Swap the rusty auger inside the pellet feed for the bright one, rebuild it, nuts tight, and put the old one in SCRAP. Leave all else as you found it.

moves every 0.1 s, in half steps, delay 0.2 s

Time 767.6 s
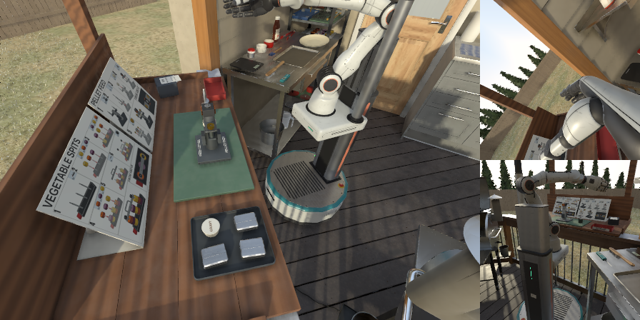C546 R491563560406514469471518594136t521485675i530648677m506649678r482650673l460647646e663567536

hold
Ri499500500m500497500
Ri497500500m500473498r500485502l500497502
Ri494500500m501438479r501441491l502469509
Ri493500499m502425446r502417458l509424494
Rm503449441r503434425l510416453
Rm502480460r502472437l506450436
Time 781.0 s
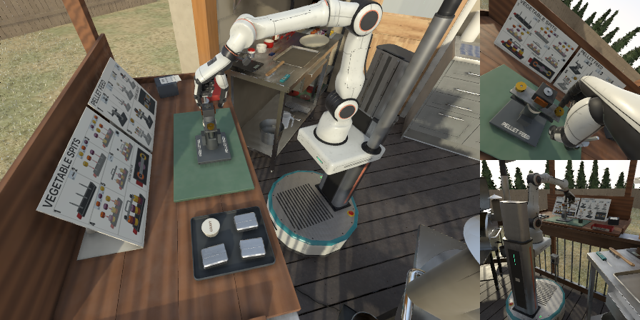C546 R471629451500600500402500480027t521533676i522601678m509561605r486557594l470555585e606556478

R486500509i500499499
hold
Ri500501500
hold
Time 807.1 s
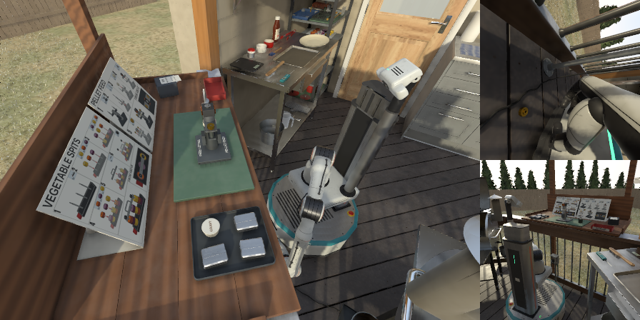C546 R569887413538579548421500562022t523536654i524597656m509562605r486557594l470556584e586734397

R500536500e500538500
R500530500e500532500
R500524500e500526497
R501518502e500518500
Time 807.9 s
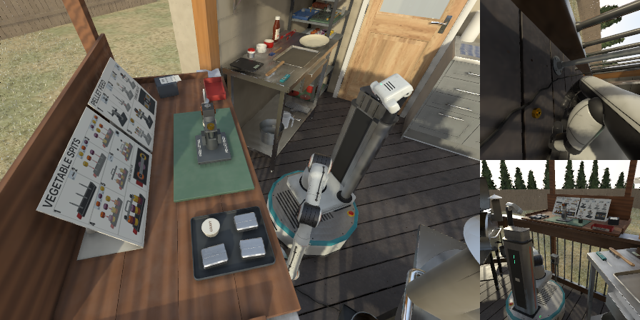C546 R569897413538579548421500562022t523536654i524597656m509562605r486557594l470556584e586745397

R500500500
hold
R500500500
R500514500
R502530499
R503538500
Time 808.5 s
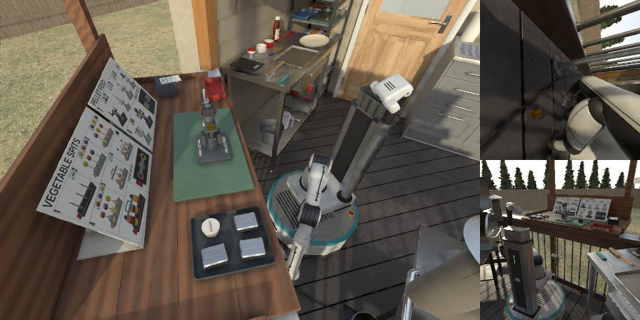C546 R569897413538579548421500562022t523536654i524597656m509562605r486557594l470556584e586747397

R502538499
R500536500
R500530500498502501500
R500518500
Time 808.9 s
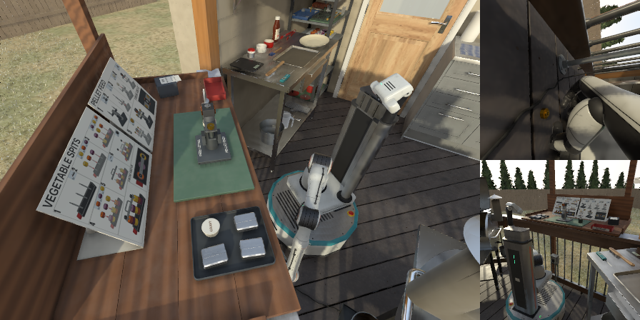C546 R569905412538579549421500562022t523536654i524597656m509562605r486557594l470556584e586756398

R500506500
hold
hold
R500510497
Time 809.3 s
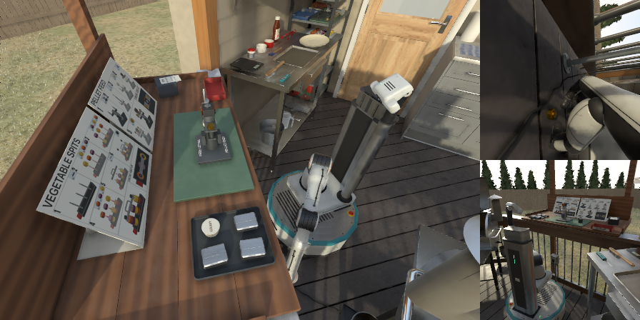C546 R569909412538579548422500562022t523536654i524597656m509562605r486557594l470556584e586758398

R500522497
R500526497
R499524498
R499514498
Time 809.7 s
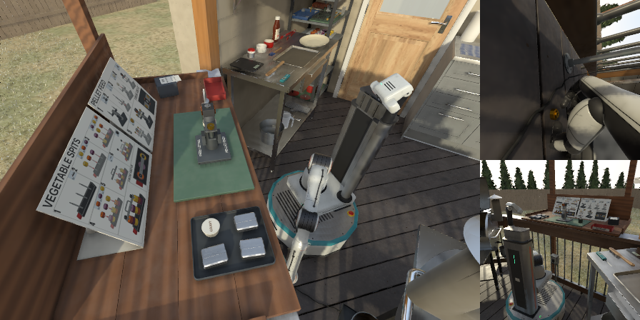C546 R569912412538579548422500562022t523536654i524597656m509562605r486557594l470556584e587763399

hold
Rt501504500i500497500m500500498r500500498l501500499
Rt502507499i501494499m500499495r500500496l501500496
Rt502508498i501493498r500500496
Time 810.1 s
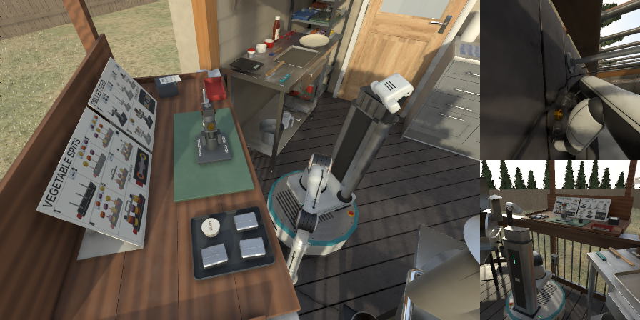C546 R569913412538579548422499563021t522536654i524596655m509562605r486557594l470556584e587764399

Rt502504499i501494499m500500495r500500496l501501496
Rm500500495r500500496l501501496
Rt501500501m500500496r500500496
Ri500497501m500500496r500501496l500501497
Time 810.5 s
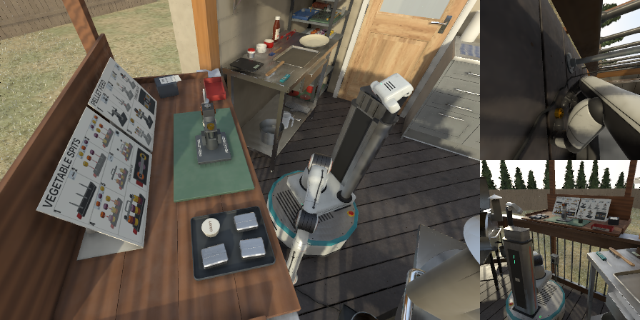C546 R569914412538579548422499563012t523543652i525592653m509561598r486557588l470557579e587764399

Rt501501501m500500496r500501496l500501497
Rm500500496r500501496l500501497
Rm500501497r499501497l500501497
R502502499m500501497r499502498
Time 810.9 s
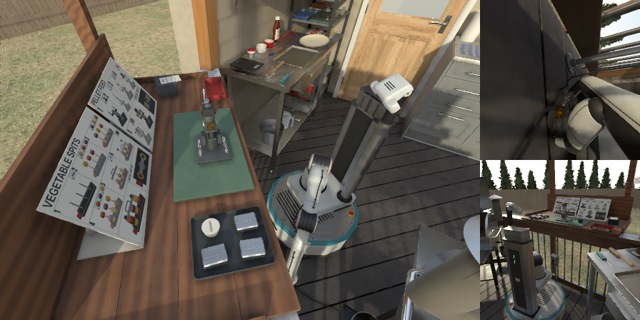C546 R569914412538579548422499563012t523544653i525592654m509561593r486558583l470558575e587764399

R502494499m500502498r499502498l500501498
R503490500t501501500i500497500l500501499
R501484502t501501500i500498500r500502499
R500480500t501500501i500499501m500500502r500501501l501499502
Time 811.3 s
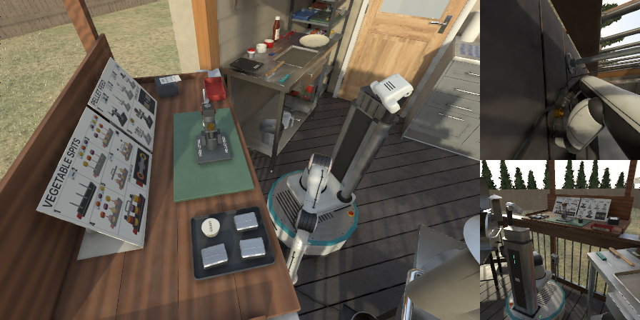C546 R569913412538579548422500562011t524544653i525590655m509563589r486560580l469559572e587762399

R500478500m500499504r500500503l501498503
R500476500t500501501i500499501m500499505r500499504l501498504
R500472500i500499501m500499514r500497512l501497511
R500472500t499505501i500496501
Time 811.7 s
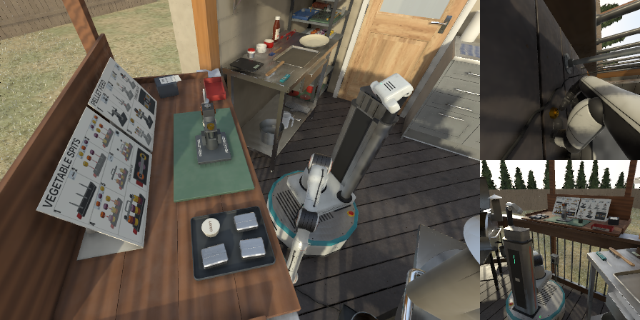C546 R569908412538579548422500562010t525544654i525589656m509563593r486560583l469558575e586757398

R501476502t500504500
R500488500t500504500i501495500r500500502
Rt500503500i501495500
Ri501495500
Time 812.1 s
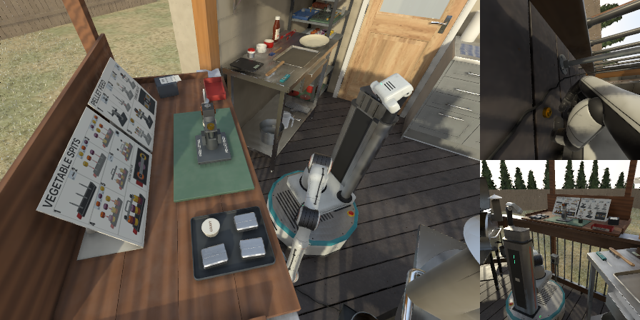C546 R569904412538579548422500562004t524549655i525586657m509562605r486557593l470555585e586752397

R500498500t500503500i500495500
Rt500503500i500495500
Rt500504500i500495500
Rt500498500i499505500
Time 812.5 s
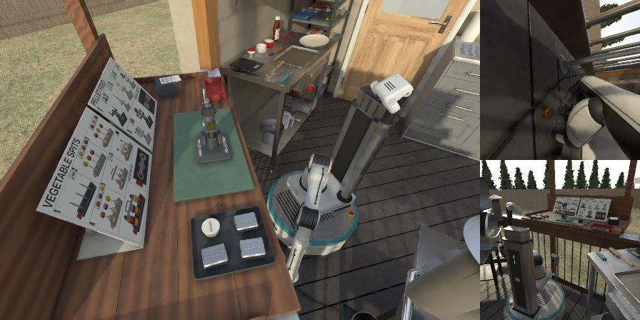C546 R569904412538579548422500562000t524552655i526579657m509562605r486557594l470555585e586753397

R500502500498502501500t500491500i499511499
R498506501497506503500t500485500i498516499
R500508503497508503500t499487500i498513500
R500508503498508501500i499508500
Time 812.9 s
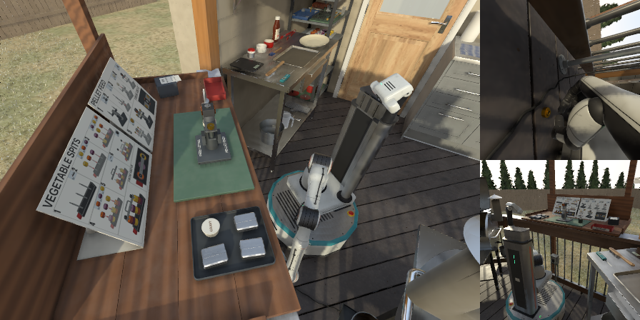C546 R569905412538580546423500564009t524545655i525589656m509562605r486557594l470555585e586753397

R498506501498506501500t500497500
R498506501498506501500
R498506501496506501500
R500508503497506503500
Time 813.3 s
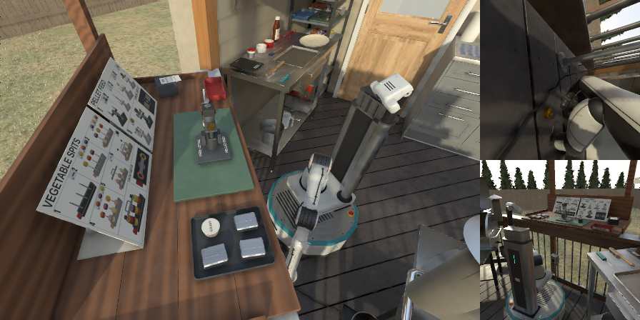C546 R569906412540581544427500568021t524537655i524597656m509562605r486557594l470555585e585755398

R498510501498506501500
R500514503
R500516500498502501500
R500520500
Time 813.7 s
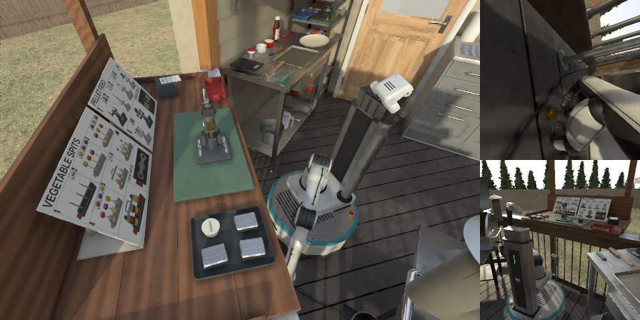C546 R569909412541582541429500571021t524537655i524597656m509562605r486557594l470555585e584757399

R500520500
R500518500
R500510500
R500504500
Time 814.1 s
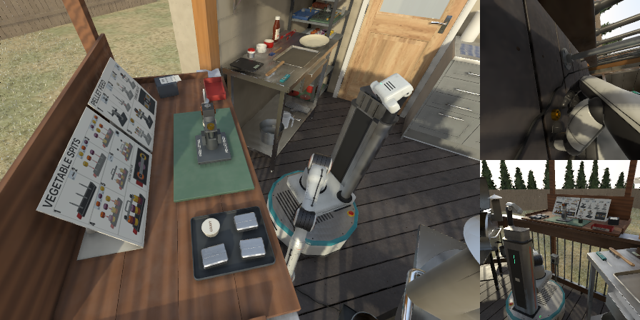C546 R569913412541582541430500571021t523537654i524597656m509562605r486557594l470555585e584761400

hold
hold
Rt501507500i500496500
hold
hold
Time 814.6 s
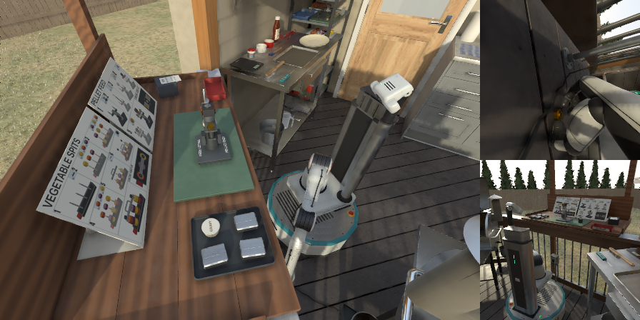C546 R569913412540582540430499571020t523538654i524596656m509562605r486557594l470555585e584761400

Rt501497500i501496500
Ri500496501
Ri500496501
Ri500496501
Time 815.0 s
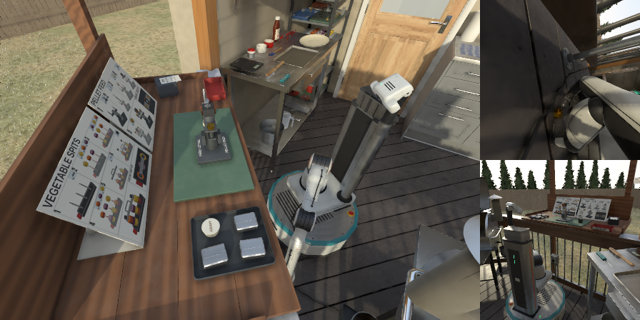C546 R568913412540582541430499571016t524541654i524594656m509562605r486557594l470555585e584761400

Ri501495500
Ri501495500
Ri501495500
Ri501495500
hold
Ri501495500
Rt500499501
hold
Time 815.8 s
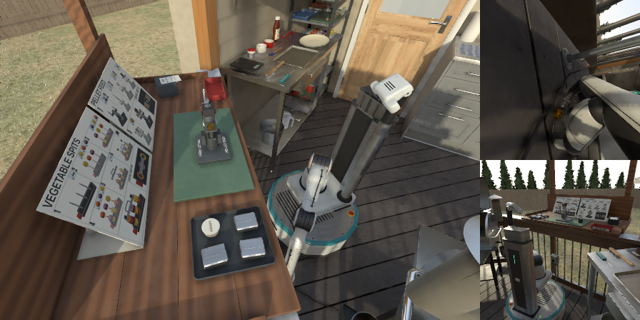C546 R568913412540582541430499571015t524539654i525589656m509562605r486557594l470555585e584761400

Ri500496501
Ri500496500
Ri500495500
hold
Ri500495500
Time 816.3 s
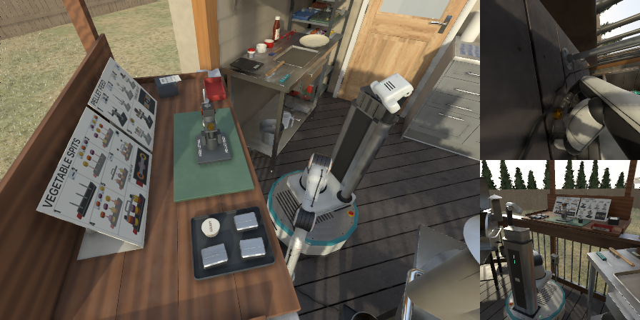C546 R568913412540582540430499571013t524539654i525586656m509562605r486557594l470555585e584761400

Rt500503500i500499500
Rt501505499i501498499m500500499r500500499l500500499
Rt501507498i501496498m500499495r500500496l501500496
Rt501507498i501495498
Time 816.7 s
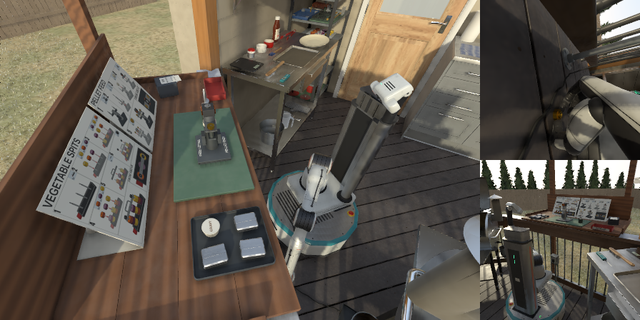C546 R568913412540582540430499571011t524541654i525586656m509562605r486557593l470555584e584761400

Rt501505499m500500495r500500496l501501496
Rt501505499m500500495r500500496l501501496
Ri501495499r500500496
Rm500500496r500501496l500501497
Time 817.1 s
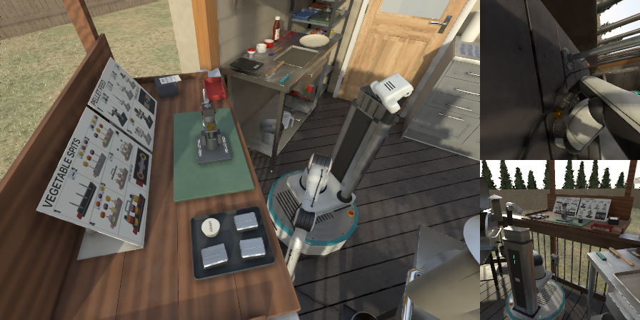C546 R568913412540582540430499571009t524543654i525586655m509562598r486557588l470556579e584761400

Ri501494499m500500496r500501496l500501497
R503500500
R503492500t501505499m500501496r499501496l500501497
R501486502
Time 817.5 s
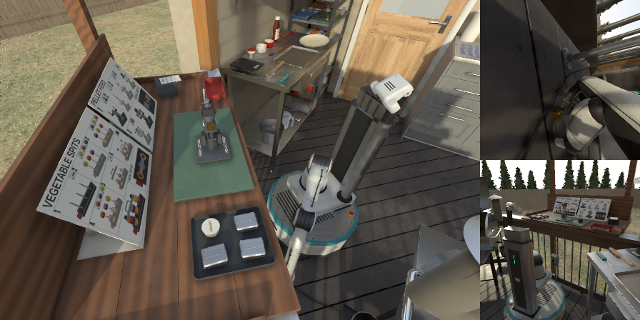C546 R568913412540582540430500571009t524543654i525585656m509561593r486558583l470557575e584761399

R500480500m500502498r499502498l500501498
R500480500m500502499r500502499l500501499
R500480500i500498500r500502499
R500480500t500501499i500499500m500500501r500501501l501500501
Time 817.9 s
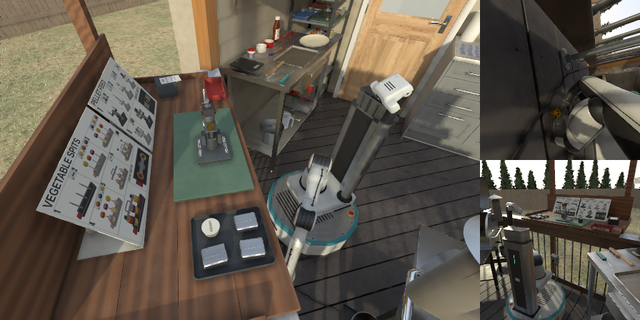C546 R569909412540582540430500571007t524545654i526582655m509564590r486560580l469559573e584757399

R499480498m500499503r500500502l501499502
R500484500t500503500i500497500m500499504r500499503l501499503
Rt500503500i500498500m500499503
Rt500504500i500497500m500500501
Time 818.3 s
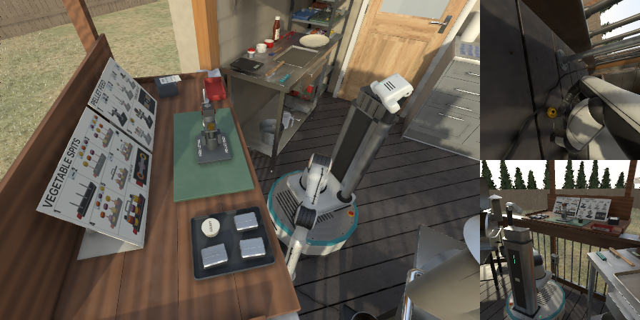C546 R569906412540582540430500571005t524546654i526581656m509563592r486560582l469558575e583753398

Rt500504501i500497501m500499512r500498511l501497509
Rt500504501i500496501
Rt500504501i501496501
Rt500505500i501496500
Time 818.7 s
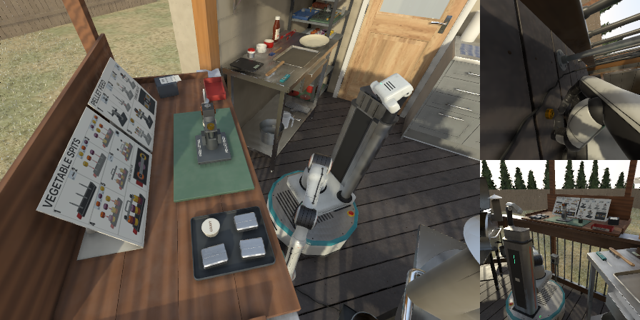C546 R569906412540582540430500571000t525551655i526577657m509561604r486557593l470555584e583753398

Rt500502501i500500502
Rt499491510i496516514
Rt499469521i494544522
Rt495444519i495561515
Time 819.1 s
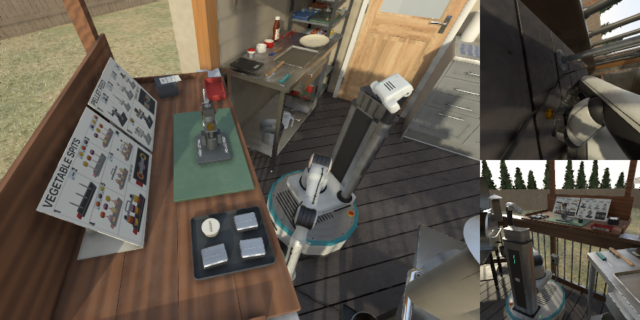C546 R569906412540582540430500571000t524552658i525580663m509562605r486557594l470555584e583753398

Rt497449509i498551502
Rt500467500i501526496
Rt501486498
Rt500493498
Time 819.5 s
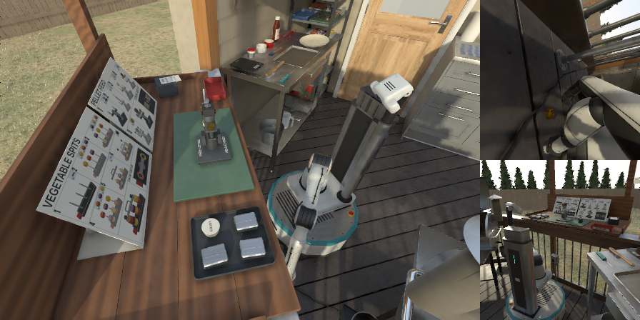C546 R569906412540582540430500571091t521491677i521646677m509562605r486557594l470555584e583753398

hold
R499496498502498499500t500507501i500495502
R497494497503494497500t500514501i500490501
R497492497505490496500t500515501i500488501
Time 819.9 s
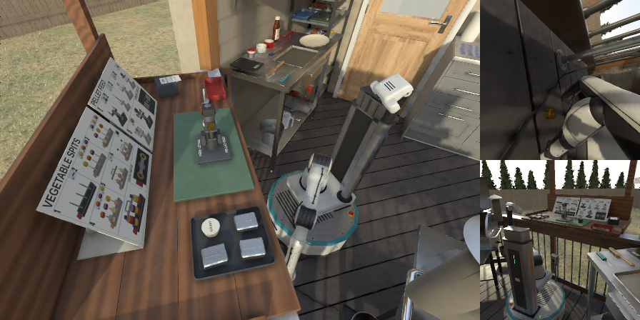C546 R569906412540582541429500571096t521487676i521647677m509562605r486557594l470555584e584753398

R499494496507490496500t500511500i500489500
R498494494507490496500t500511500i500488500
R499494496507490496500t500511500i500488500
R497492497506490498500t500511500i500489500
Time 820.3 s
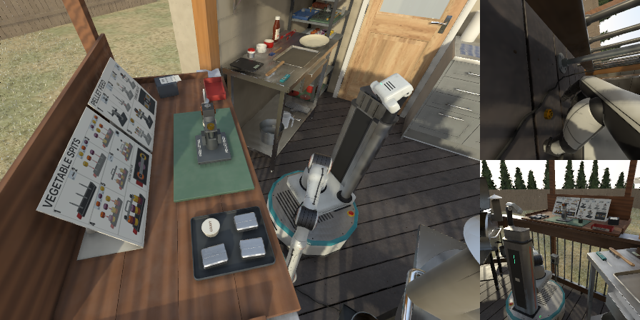C546 R568904411540578548424499565069t522505677i521629678m509562605r486557594l470555584e585755398

R497492497506490498500t500510500i500488500
R497492497506490495500t500509500i500488500
R499494496506490495500t500509500i500488500
R498494494506490498500t500509500i500488500
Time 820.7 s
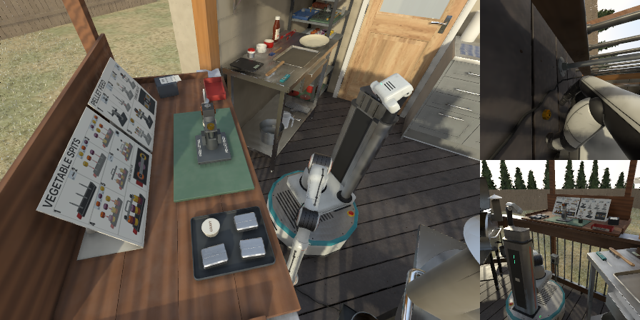C546 R567903411538575554419498559047t521519677i522613678m509562605r486557594l470555584e587757398

R497492497506488498500t500509500i500488500
R499494498507488496500t500510500i500495500
R499494496507490496500t500499500
R500498497506490498500t500503499i500494499m500500499r500500499l500501499
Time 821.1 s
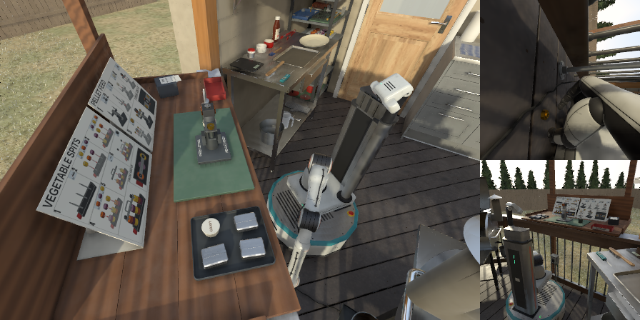C546 R567901410535571561415497552029t521530677i522600678m509562605r486557594l470555584e589758397

R500500497505490496500t500502500i500497500m499500500r499500500l500501500
R502502499505490496500t500505500
R502504499507490496500t499500500m500500501l500500501
R502506499507490496500t500504499i500495499m500500499r500500499l500500499
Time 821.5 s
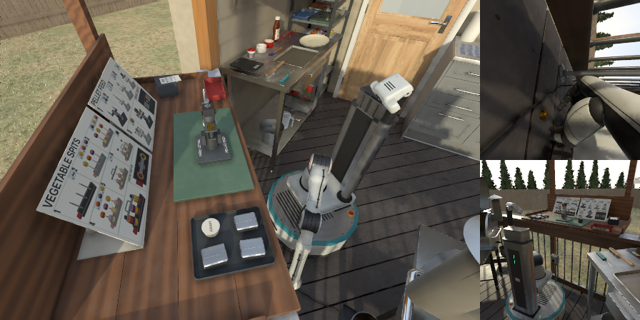C546 R566901410532567567411498545024t522534677i522597678m508562605r485557594l470556584e591761397

R500506497506490498500t500502500i499500500m500500501r501500500l501500500
R502506499506490498500t501503500i500497500m500501500r501500500l501500500
R503506497505490496500t500500501i500502500m500500501
R502506499505490496500i500501500
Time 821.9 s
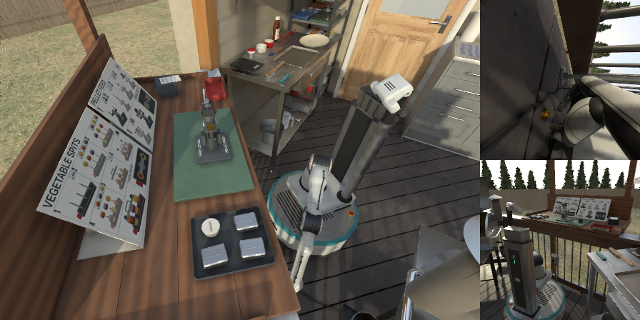C546 R567902410528562573407498538021t522536676i522596678m509562605r486557594l470556584e593766397

R502504499506490498500m500500501
R502504499507488496500
R502506499506488495500
R502506499505490496500
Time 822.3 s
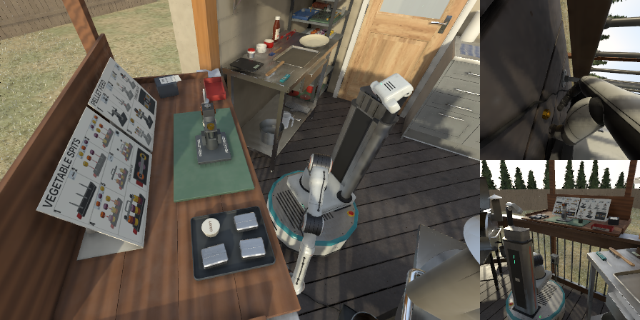C546 R566903410524558578405499531022t521536677i522597678m509562606r486557594l470556584e596770398

R502504499506490498500
R502504499
R502502499502498499500
hold
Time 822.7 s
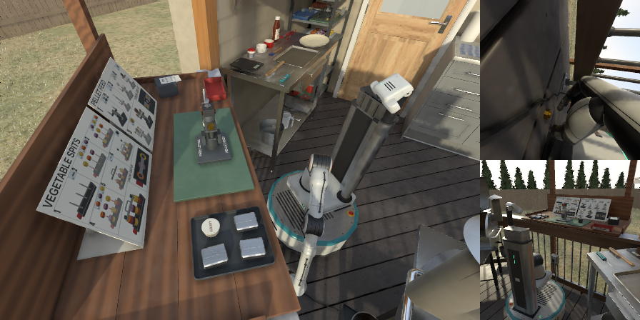C546 R567904409520554581403500524022t521536677i522597678m509562606r486557594l470556584e598773398

hold
R500498500
R500502500
R500510500
R498516501
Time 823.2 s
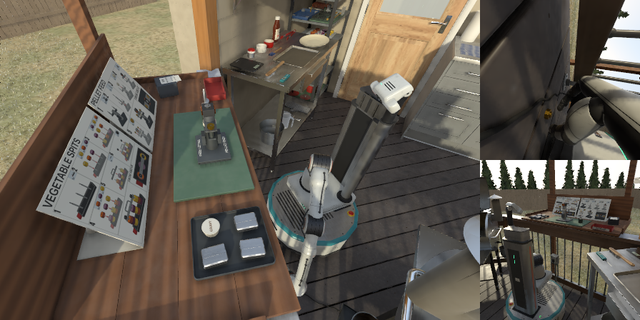C546 R567905409520554582403500524022t521536677i522597678m509562606r486557594l470556584e598774399

R498516501498498501500
R500516500
R500518500
R500512500
